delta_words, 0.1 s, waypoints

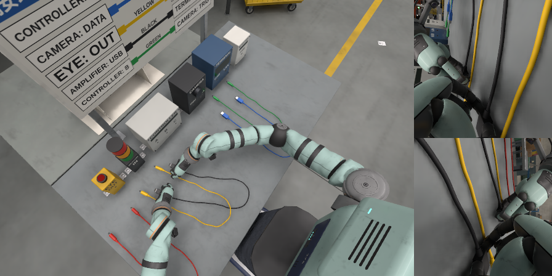R -114 819 206, -50 82 27, -47 0 -88, 6, tips 15 25 90, 16 51 91, 5 38 53. L -161 819 107, -52 82 24, -42 0 -91, 6, tips 15 -26 90, 16 -51 91, 5 -37 53. Base. Camera 821, 2 92 38, 100 -2 0

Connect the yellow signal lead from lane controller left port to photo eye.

R down 3 away 1 cw 1 close 6t500506498i501494497m500500500 L down 2 cw 1 close 6t501493498i501507498m501500500
